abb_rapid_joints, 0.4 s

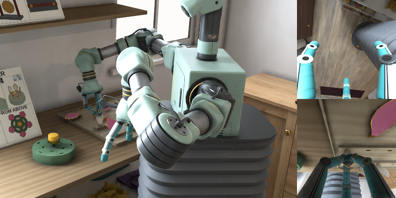R joints 94 78 -113 86 -101 99 -37, 358 -499 75, -23 27 -94, -96 -21 18, 0, tips 0 -7 145, 7 3 145, -8 5 146. L joints 102 63 -68 144 -107 131 -51, 270 266 289, 0 0 -100, 0 -100 0, 142, tips 0 82 147, 71 -41 147, -71 -41 147. Torso joints 369. Base. Camera 371 1390 862, -11 -93 -35, -99 10 6
T_ROB_R: MoveAbsJ [93.9,77.9,-113.0,86.4,-101.2,99.3,-37.3], vmax, fine, tool0;
T_ROB_R: g_MoveTo 0.1;
T_ROB_R: Set_thumb [0.0,-7.0,145.4];
T_ROB_R: Set_index [6.5,2.8,145.0];
T_ROB_R: Set_middle [-8.5,5.4,146.4];
T_ROB_L: MoveAbsJ [102.2,63.3,-67.9,144.4,-106.7,130.7,-51.4], vmax, fine, tool0;
T_ROB_L: g_MoveTo 142.1;
T_ROB_L: Set_thumb [0.0,82.0,146.6];
T_ROB_L: Set_index [71.1,-41.0,146.5];
T_ROB_L: Set_middle [-71.1,-41.0,146.5];
Set_torso [369.3];
Set_base [0.0,0.0,0.0];

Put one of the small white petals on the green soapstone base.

T_ROB_R: MoveAbsJ [97.2,78.5,-112.1,87.7,-103.3,104.4,-37.3], vmax, fine, tool0;
T_ROB_R: g_MoveTo 0.0;
T_ROB_R: Set_thumb [0.0,3.5,140.0];
T_ROB_R: Set_index [-6.5,-1.2,138.0];
T_ROB_R: Set_middle [7.5,-6.6,135.4];
